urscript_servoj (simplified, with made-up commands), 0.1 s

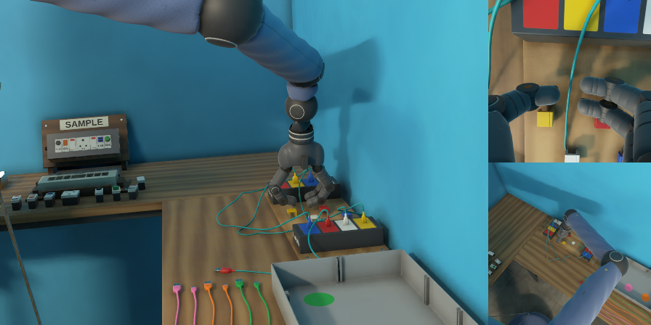R joints 75 19 -101 74 -59 -4 152, 850 22 28, 4 23 -97, 99 -15 0, 22, tips 0 -23 159, 15 22 160, -15 21 160. Torso joints 866. Base. Camera 341 -1480 537, 23 94 -24, 97 -25 -6
servoj([1.3051, 0.3297, -1.7553, 1.2886, -1.0309, -0.0661, 2.6524])
rq_move(218)
set_thumb([0.000, -0.023, 0.159])
set_index([0.015, 0.022, 0.160])
set_middle([-0.015, 0.021, 0.160])
set_torso([0.866])
set_base([0.000, 0.000, 0.0000])

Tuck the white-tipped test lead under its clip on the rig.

servoj([1.3003, 0.3289, -1.7552, 1.2847, -1.0255, -0.0693, 2.6481])
rq_move(227)
set_thumb([0.000, -0.018, 0.159])
set_index([0.015, 0.018, 0.160])
set_middle([-0.015, 0.017, 0.160])
set_base([0.000, 0.000, 0.0001])
